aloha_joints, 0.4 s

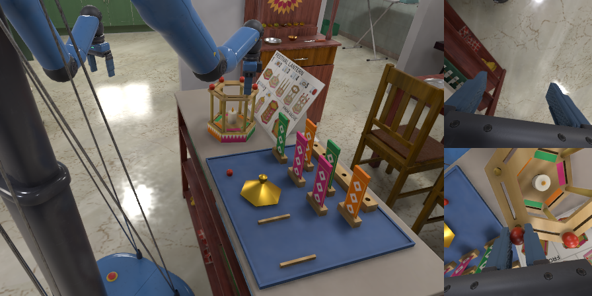R joints -2 37 63 0 -101 67, 648 -193 1039, 0 0 -100, 90 43 0, 22. L joints 27 17 96 0 -114 -27, 482 418 1041, 0 0 -100, 0 100 0, 94. Torso joints 842. Base. Camera -376 -631 1535, 72 38 -57, 49 -87 3
[0.466, 0.305, 1.679, 0.000, -1.984, -0.466, 1.00, -0.038, 0.653, 1.104, 0.003, -1.758, 1.167, 0.24, 0.842, 0.000, 0.000, 0.000]

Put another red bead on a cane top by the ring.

[0.466, 0.306, 1.678, 0.000, -1.984, -0.466, 1.00, -0.037, 0.654, 1.068, 0.003, -1.723, 1.165, 0.18, 0.842, 0.000, 0.000, 0.000]
